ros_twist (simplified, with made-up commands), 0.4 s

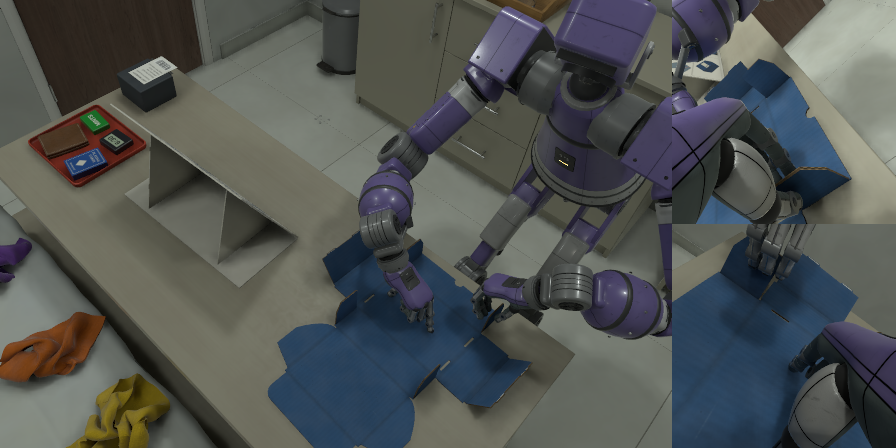R 518 -18 12, 1 0 -100, 3 100 0, 73, tips 15 -14 123, 15 104 124, 6 44 75, -10 40 66. L 420 114 59, 14 0 -99, -4 100 0, 12, tips 15 -33 124, 21 -60 125, 4 -59 125, -13 -60 122. Base. Camera 1121 339 1121, -45 -45 -77, -73 69 3

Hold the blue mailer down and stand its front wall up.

right_twist: {linear: {x: 0.000, y: 0.000, z: 0.000}, angular: {x: 0.00, y: 0.00, z: 0.00}}
right_gripper: {position: 0.058}
right_thumb: {thumb_x: 0.000, thumb_y: 0.003, thumb_z: 0.000}
right_index: {index_x: 0.001, index_y: 0.003, index_z: -0.001}
right_middle: {middle_x: 0.000, middle_y: 0.000, middle_z: 0.000}
right_ring: {ring_x: 0.000, ring_y: 0.000, ring_z: 0.000}
left_twist: {linear: {x: 0.000, y: 0.000, z: 0.000}, angular: {x: 0.00, y: 0.00, z: 0.00}}
left_gripper: {position: 0.000}
left_thumb: {thumb_x: 0.000, thumb_y: -0.012, thumb_z: 0.000}
left_index: {index_x: 0.000, index_y: 0.015, index_z: 0.000}
left_middle: {middle_x: 0.000, middle_y: 0.014, middle_z: 0.000}
left_ring: {ring_x: 0.000, ring_y: 0.014, ring_z: 0.000}
cmd_vel: {linear: {x: 0.000, y: 0.000}, angular: {z: 0.000}}
